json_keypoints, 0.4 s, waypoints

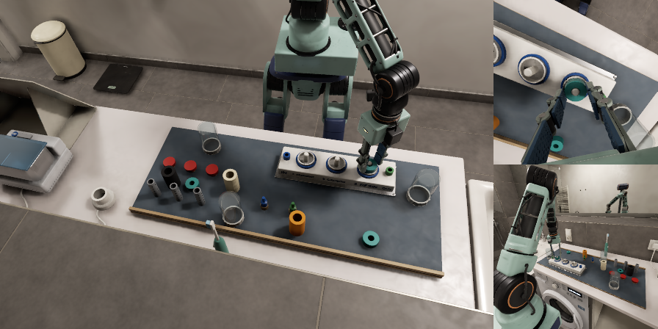R 471 217 97, 0 0 -100, -59 81 0, 39. Base. Camera 1085 81 914, -55 -19 -81, -20 97 -9
{"arm": {"points": [471.3, 216.8, 217.1, 488.8, 192.9, 97.1, 453.6, 240.6, 97.1]}, "base": [0.0, 0.0, 0.000]}

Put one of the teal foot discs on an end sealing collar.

{"arm": {"points": [471.2, 216.7, 205.2, 487.2, 195.2, 85.2, 455.4, 238.4, 85.2]}, "base": [0.0, -0.1, 0.000]}
